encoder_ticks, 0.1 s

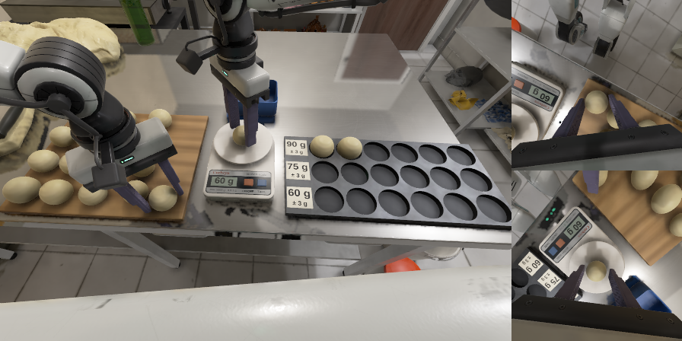R joints 112 5 -114 77 -63 76 -57, 488 2 69, 0 0 -100, 86 50 0, 59. L joints 120 43 -122 128 -78 70 -74, 347 173 37, 0 0 -100, -50 86 0, 58. Torso joints 281. Base. Head -4 56. Camera 141 -5 418, 56 -4 -83, -7 -100 0
3320,2107,754,2920,1330,2911,1401,59,3417,2542,663,3500,1162,2840,1207,58,281,0,0,2048,2003,2685

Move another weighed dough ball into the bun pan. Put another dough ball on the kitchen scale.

3314,2106,751,2921,1326,2905,1402,56,3410,2542,659,3502,1150,2833,1212,58,281,0,0,2048,2003,2684
